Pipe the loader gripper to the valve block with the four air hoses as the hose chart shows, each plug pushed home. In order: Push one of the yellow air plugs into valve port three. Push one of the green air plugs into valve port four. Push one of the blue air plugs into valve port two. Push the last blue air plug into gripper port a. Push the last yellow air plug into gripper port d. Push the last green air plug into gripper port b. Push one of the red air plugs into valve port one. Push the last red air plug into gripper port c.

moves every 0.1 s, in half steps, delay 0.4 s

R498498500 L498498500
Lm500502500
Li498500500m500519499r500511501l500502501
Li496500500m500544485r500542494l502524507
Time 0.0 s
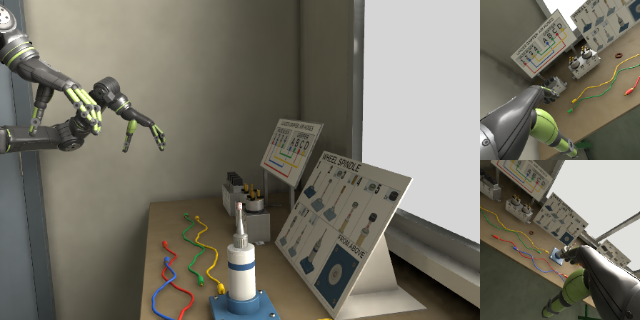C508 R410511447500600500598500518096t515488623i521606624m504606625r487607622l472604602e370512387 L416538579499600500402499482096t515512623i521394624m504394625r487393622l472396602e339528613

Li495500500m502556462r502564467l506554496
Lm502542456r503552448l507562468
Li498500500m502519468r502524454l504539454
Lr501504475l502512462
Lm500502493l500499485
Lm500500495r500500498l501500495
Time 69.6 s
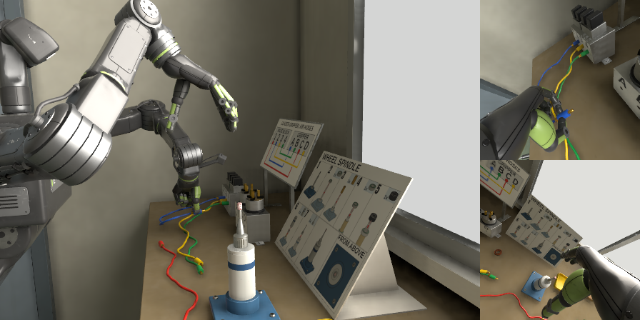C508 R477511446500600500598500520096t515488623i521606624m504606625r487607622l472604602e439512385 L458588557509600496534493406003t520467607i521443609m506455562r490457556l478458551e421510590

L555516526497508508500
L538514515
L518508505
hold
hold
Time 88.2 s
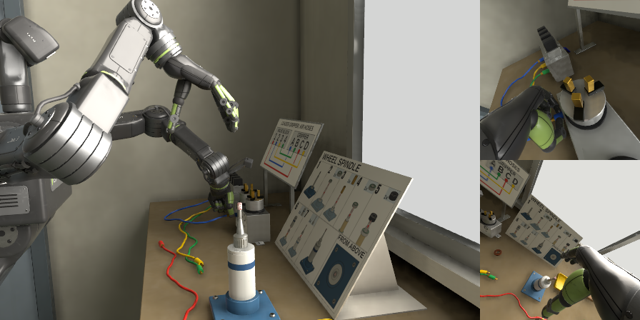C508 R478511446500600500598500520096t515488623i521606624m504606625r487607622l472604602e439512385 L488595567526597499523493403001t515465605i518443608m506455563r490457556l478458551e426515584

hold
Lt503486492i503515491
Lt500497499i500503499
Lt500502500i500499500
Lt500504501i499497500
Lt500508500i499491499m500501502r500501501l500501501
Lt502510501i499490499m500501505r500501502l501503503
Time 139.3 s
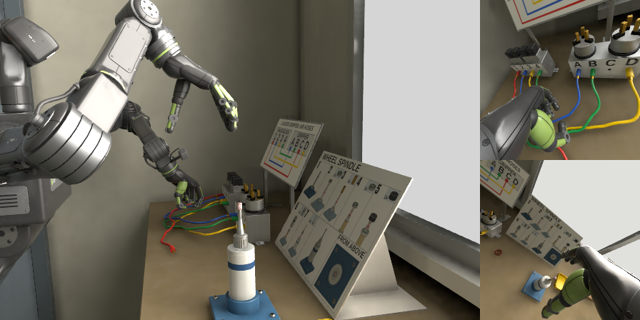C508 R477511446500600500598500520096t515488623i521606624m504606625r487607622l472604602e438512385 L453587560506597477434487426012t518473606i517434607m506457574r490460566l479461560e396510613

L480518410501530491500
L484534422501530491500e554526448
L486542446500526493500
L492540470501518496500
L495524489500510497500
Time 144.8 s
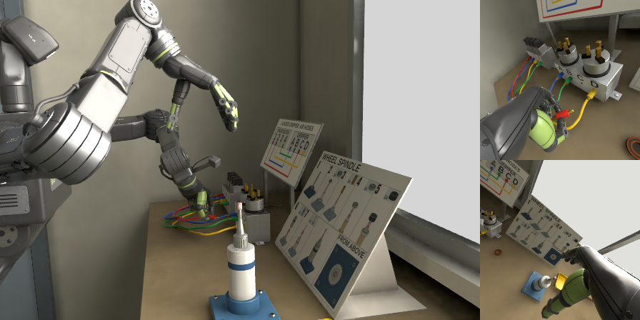C508 R478511446500600500598500520096t515488623i521606624m504606625r487607622l472604602e438512385 L472587535520598491484494402002t518466606i519442608m506455563r490457556l478458551e428518581

L524512525499470502500e509494477
L525524527499478502500e508508481
L523532526500488500500e508518486
L518536520e505528493
L512520511e501520498
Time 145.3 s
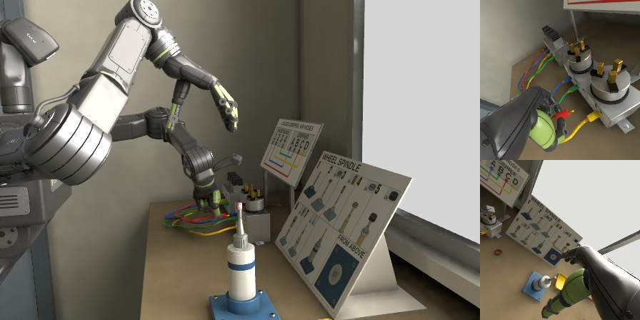C508 R478511446500600500598500520096t515488623i521606624m504606625r487607622l472604602e438512385 L479588539520598497517493402002t518466606i519442608m506455563r490457556l478458551e431516574

L502506504e501508498
Li500506496e500500497
Lt500495498i500507497
Li501507497
hold
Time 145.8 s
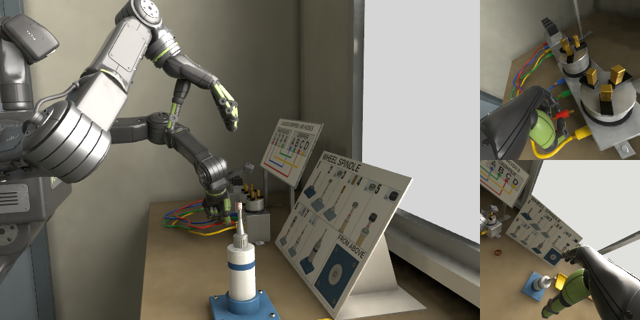C508 R478511446500600500598500520096t515488623i521606624m504606625r487607622l472604602e438511384 L484596544520598498525493403002t518466606i519442608m506455563r490457556l478458551e432520571

hold
hold
hold
hold
hold
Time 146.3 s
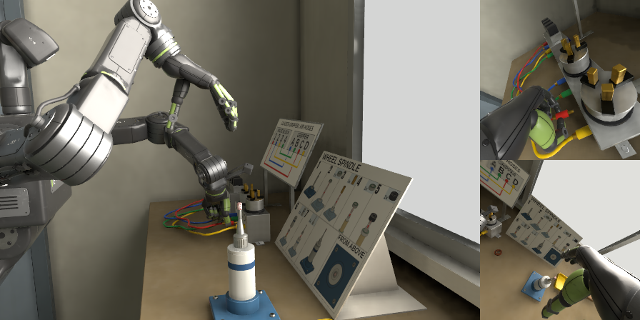C508 R477511446500600500598500520096t515488623i521606624m504606625r487607622l472604602e439512385 L484595544520598498525493403002t517466606i519442609m506455563r490457556l478458551e432520571

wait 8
L482498495500504500500
L464498485500510500500
L450498474501518498500
L441498466502524497500t501494497i501508496
L437498461504526498500t501492497i501509495
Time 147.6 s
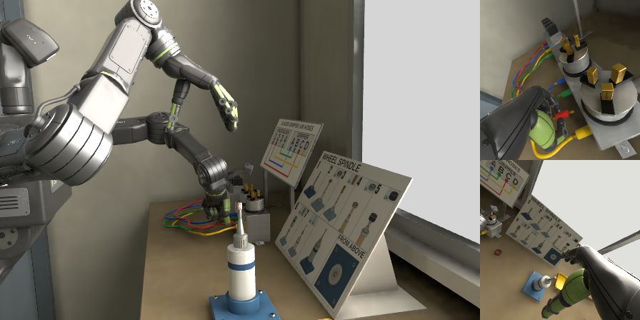C508 R478511446500600500598500520096t515488623i521606624m504606625r487607622l472604602e439512385 L484595544520598498524493403002t517466606i519442609m506455563r490457556l478458551e432520571

L439498462504526498500t501491496i502510494
L440500460502526497500t501490495i502511494
L437500461502526497500t502489494i503512493
L437500461504526498500t502488494
L439498462503526500500
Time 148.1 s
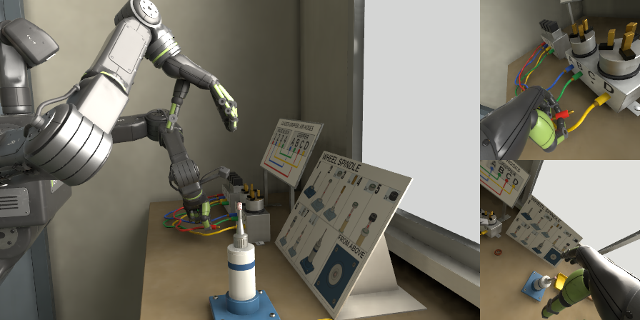C508 R477511446500600500598500520096t515488623i521606624m504606625r487607622l472604602e439512385 L470595535521598496505495400002t517466606i518443608m506455563r490457556l478458551e431518574

L439500462503526500500
L442502464502526497500t504490496i494508495
L454518472501520498500t504494497i493506496m500499499
L468534483500512500500t505495498i494505497
L483540493t504495498
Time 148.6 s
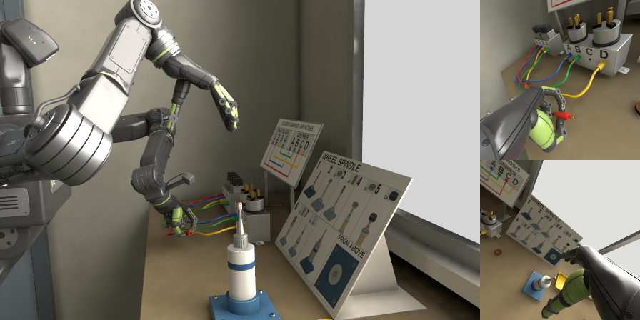C508 R477511446500600500598500520096t515488623i521606624m504606625r487607622l472604602e439512385 L454596524522597494480498402000t515465606i527445608m506455563r490457556l478458551e433517570

L494534498500502500500i500506497
L497518500
hold
L499498502
hold
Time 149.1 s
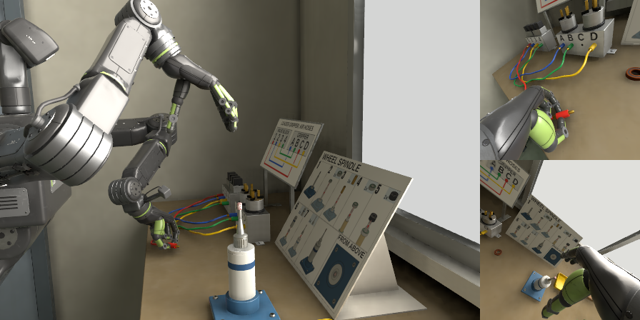C508 R478511446500600500598500520096t515488623i521606624m504606625r487607622l472604602e439512385 L445603519522597492467499405002t518466606i520442609m506455562r490457556l478458551e435521563

hold
hold
L498498503
hold
L496500502
hold
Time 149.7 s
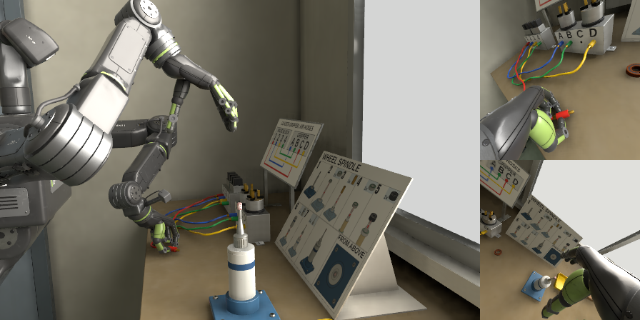C508 R477511446500600500598500520096t515488623i521606624m504606625r487607622l472604602e439512385 L445604518522597492467499406003t518466606i519442609m506455562r490457556l478458551e435523563

hold
L499498502
hold
hold
Lt501495497i500505497
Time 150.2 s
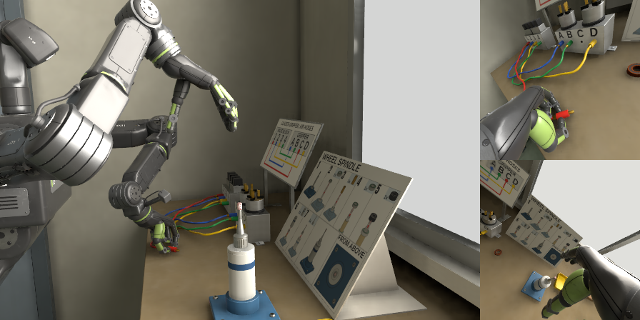C508 R478511446500600500598500520096t515488623i521606624m504606625r487607622l472604602e439512385 L445605519522597492467499406003t518466606i519442609m506455562r490457556l478458551e435523563

Lt501498499i500502499
Lt500501500i500499500
Lt500503501i500498500
Lt500506502i500496500
Lt499509500i499491499m500501504r500502504l500501503
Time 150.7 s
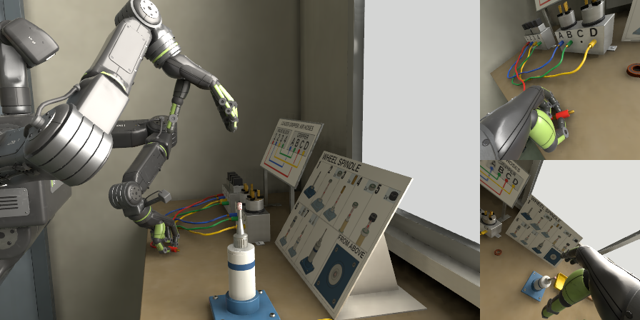C508 R478511446500600500598500520096t515488623i521606624m504606625r487607622l472604602e439512385 L445605519522597492467499406003t518466606i519442609m506455562r490457556l478458551e435523563

Lt499508499i499491498m500501506r500501504
Lt499504499i499495499r500502507l501502506
Lt500498500i499500500m500500506r500500504l501501503
L496486502501500498500i500502500m500500506r500500504
L496472502m500501505r500500502l500500502
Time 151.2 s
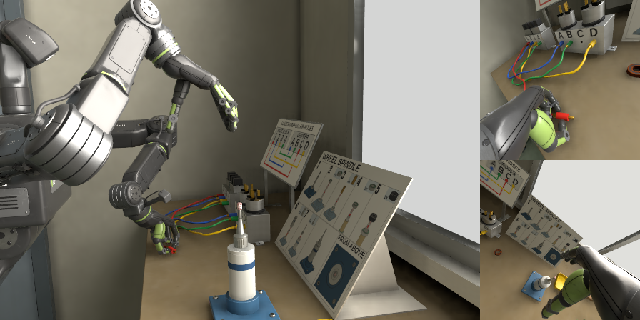C508 R478511446500600500598500520096t515488623i521606624m504606625r487607622l472604602e439512385 L445605519522597492467499406011t518472608i518437609m506455563r490457556l478459551e435523563

L497464500m500501503r500500502
L497462500r500500502
L496474502r500500502l500500502
Lr500501501
L499498502r500501501
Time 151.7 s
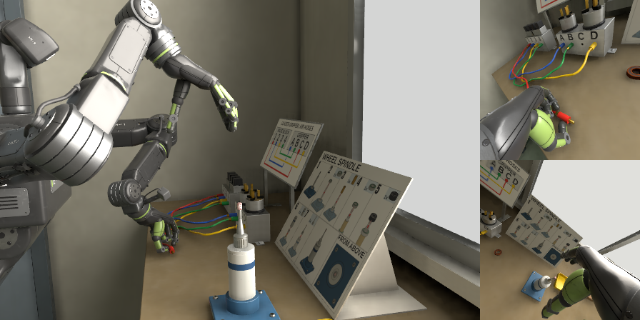C508 R478511446500600500598500520096t515488623i521606624m504606625r487607622l472604602e439512385 L445602519523597492467500406014t517474607i517433608m506456573r490459563l478460556e435521563

Ll501500501
hold
L497498500500508500500
L497498500500518500500
L499498502500526500500
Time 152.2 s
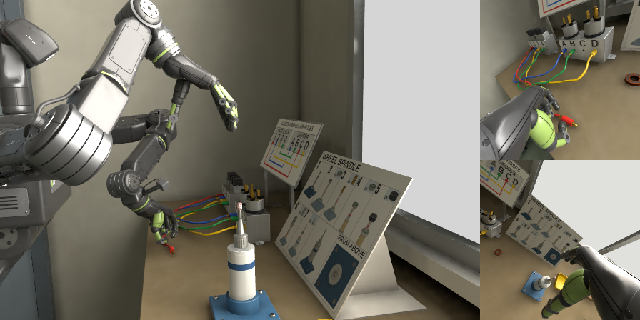C508 R477511446500600500598500520096t515488623i521606624m504606625r487607622l472604602e439512385 L445597519523597492467500406013t517473607i518433608m506457574r490459566l478461559e434518564

L500500503500534500500
L499500502500538500500
L497500500500538500500e492494526
L499498502500536500500e489504536
L499498502498538499500
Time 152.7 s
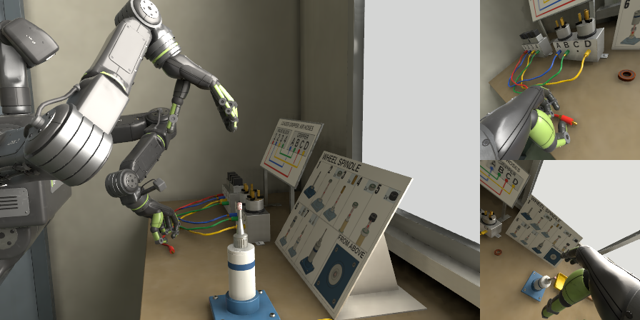C508 R478511446500600500598500520096t515488623i521606624m504606625r487607622l472604602e439512385 L445597519522597490457500410013t517473607i518433608m506457574r490460566l479461560e434516566

L499500502500538500500
L499500502500538500500
L499500502500536500500
L497498500498536499500
L499498502498532499500
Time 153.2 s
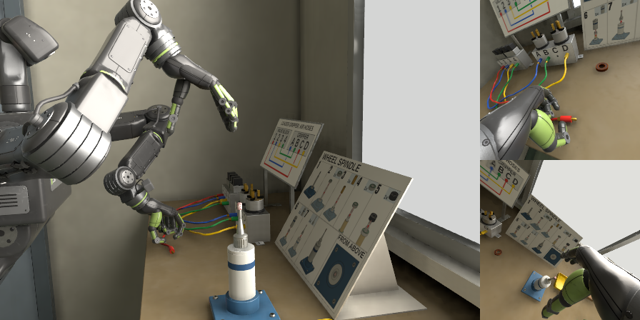C508 R478511446500600500598500520096t515488623i521606624m504606625r487607622l472604602e438512385 L445597518516597483428500431013t517473607i518433608m506457574r490460566l479461560e431514573

L499498502500524500500
L498498499500512500500
hold
L499498502
hold
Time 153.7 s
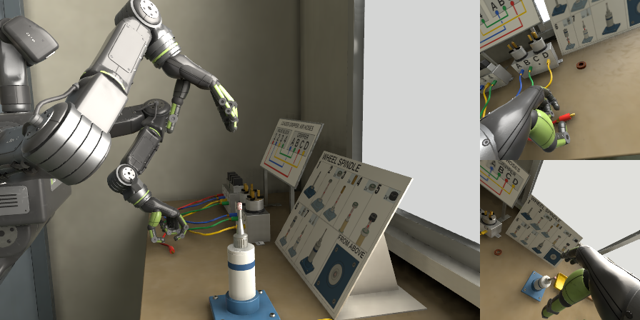C508 R478511446500600500598500520096t515488623i521606624m504606625r487607622l472604602e438512385 L445598518510597478409500458013t517473607i518433608m506457574r490460566l479461560e427510581

hold
L496506502500502500500
L495514504
L495524507498502499500
L497528505
L496526502
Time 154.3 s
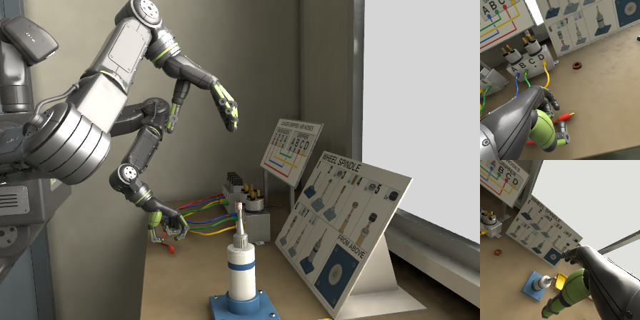C508 R478511446500600500598500520096t515488623i521606624m504606625r487607622l472604602e438512385 L445598518509597478407500463013t517473607i518433608m506457574r490460566l479461560e426509582

L497520500
L497510500
hold
L499502502
hold
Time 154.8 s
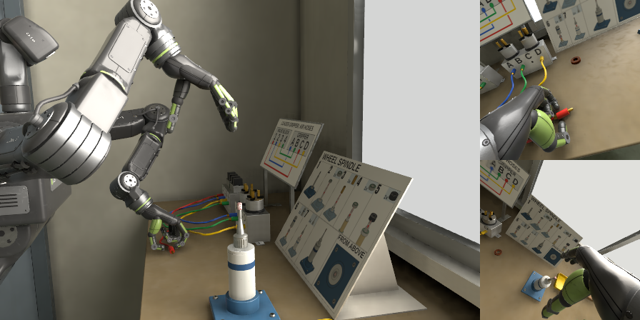C508 R478511446500600500598500520096t515488623i521606624m504606625r487607622l472604602e438512385 L444604519508597477406500465013t517473607i518433608m506457574r490460566l479461560e427515583

Lt500497500i500503500
Lt500495500i500505500
hold
Li500505500
Li501505500
hold
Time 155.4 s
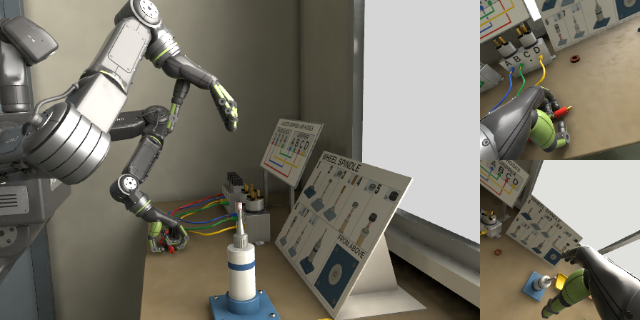C508 R477511446500600500598500520096t515488623i521606624m504606625r487607622l472604602e438512385 L444605518508597477406500465012t517473606i518434608m506457574r490460566l479461560e427516583

Lt500498500i501505500
Lt500501500i500501500
Lt500496498i500504497m500500498r500500498l500500498
Lt501491496i501508495m500500497r500500497
L496500502t501489496i502509495m500500497l501500497
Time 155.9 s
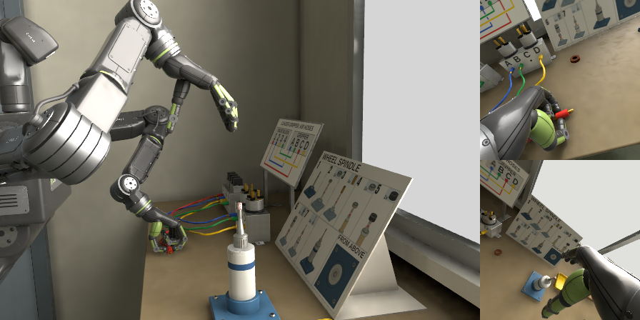C508 R478511446500600500598500520096t515488623i521606624m504606625r487607622l472604602e438512385 L445605519509597477406500465004t518468606i518441608m506457574r490460566l479461560e427516583

L498482503i502509496m500500497r500500497
L502462504500496500500t500495498i501506498m500500497r500500497l501500498
L516452509500484500500t500497499i500505499m500500497l500500498
L531454515499472502500i500505498m500500497r500500497l500500498
L539458518499466502500m500500497l500500498
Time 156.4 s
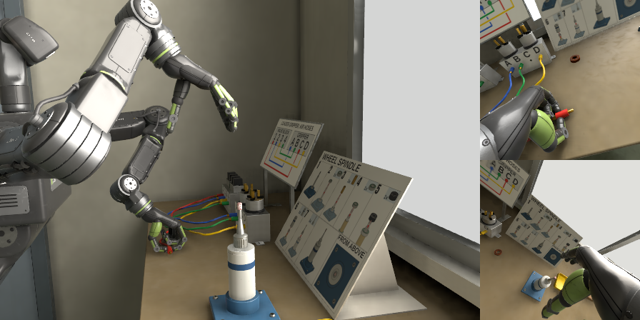C508 R478511446500600500598500520096t515488623i521606624m504606625r487607622l472604602e438512385 L444605519509597477406500465001t518466605i519443607m507457571r490460564l479461558e427516582

L539460518499464502500m500500497r500500497l500499498
L538464519499464502500
L538466519499464502500m500499498r500499498l500499498e500478490
L533474519499464502500
L529482518500464503500
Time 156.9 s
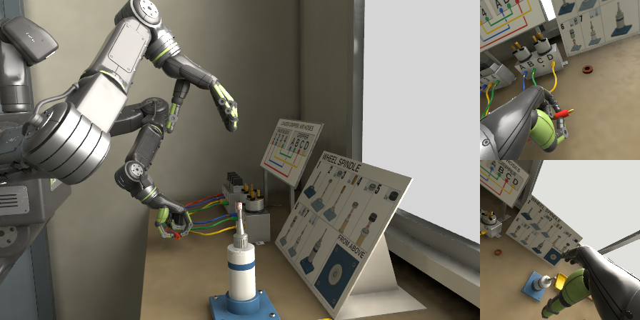C508 R477511446500600500598500520096t515488623i521606624m504606625r487607622l472604602e438512385 L451595521512597478414499449002t517466606i518442608m507457567r490460560l479460554e425508583

L526490518499464502500m500499499r499499499l500499499
L525496520499464502500
L523498519499464502500
L522498518499464502500r500499499
L522498518499464502500
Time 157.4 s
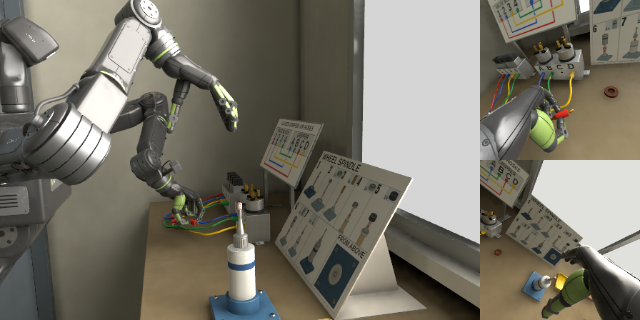C508 R477511446500600500598500520096t515488623i521606624m504606625r487607622l472604602e438512385 L461588526516597483436497423002t517466606i518442608m507456564r491459557l479459552e426504581

L523498519499464502500
L523498519499464502500
L523498519500464503500
L525498517499464502500
L525498517499464502500
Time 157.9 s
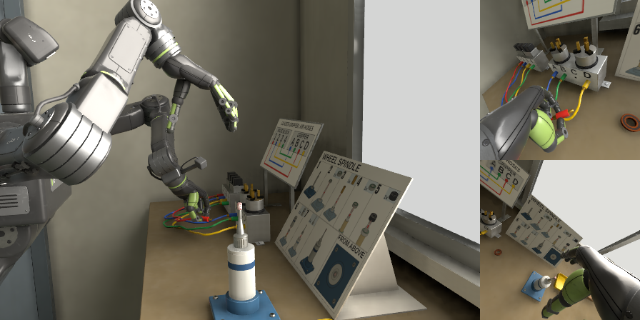C508 R478511446500600500598500520096t515488623i521606624m504606625r487607622l472604602e438512385 L468587531520597488466495406003t517466606i518442608m507455563r490458556l478458551e428507578

L523498519499466502500
L523500519499464502500
L524510525499470502500
L526524528500476500500
L524532529500486500500
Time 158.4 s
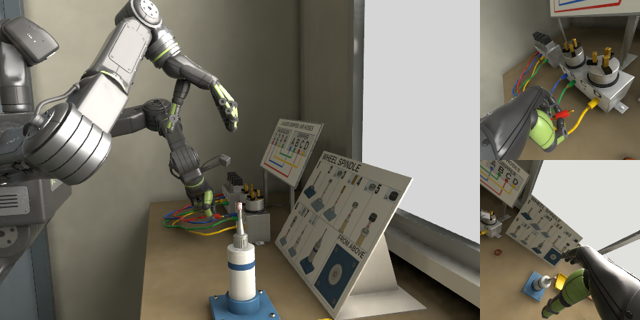C508 R478511446500600500598500520096t515488623i521606624m504606625r487607622l472604602e438512385 L475587536521598494500494400003t517466606i518442608m507455563r490458556l478458551e430510574

L519534521
L511524512
L504508505
L499498502
hold
